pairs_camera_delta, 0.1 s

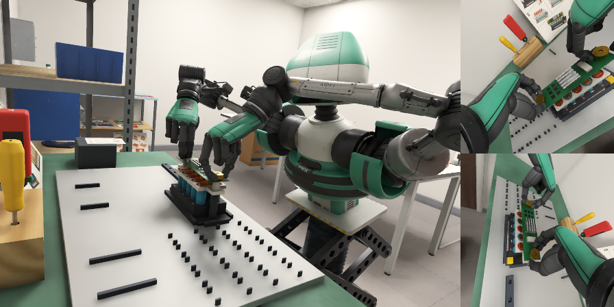R -113 -4 754, -13 96 24, 2 24 -97, 29, tips 15 25 125, 24 68 125, 7 69 125, -10 40 66, -21 39 60. L -23 41 619, -12 97 23, 90 1 44, 15, tips 19 -32 124, 24 -64 126, 6 -60 125, -10 -43 56, -22 -42 51. Base. Camera 313, 13 -96 -24

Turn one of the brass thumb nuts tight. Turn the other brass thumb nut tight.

R: position x=+0 y=-1 z=+0 rotation rx=+0.1 ry=-0.5 rz=-0.1 grip=-1 thumb thumb_x=+0 thumb_y=+0 thumb_z=+0 index index_x=+0 index_y=+0 index_z=+0 ring ring_x=+0 ring_y=+0 ring_z=+0 little little_x=+0 little_y=+0 little_z=+0 | L: position x=+0 y=-1 z=+1 rotation rx=-0.1 ry=+0.6 rz=+0.1 grip=-14 thumb thumb_x=-8 thumb_y=-24 thumb_z=-10 index index_x=-2 index_y=+15 index_z=-5 middle middle_x=+0 middle_y=+10 middle_z=-4 ring ring_x=-1 ring_y=+0 ring_z=+0 little little_x=+1 little_y=+1 little_z=+1 | base forward=+0 left=+0 turn_left=+0.0
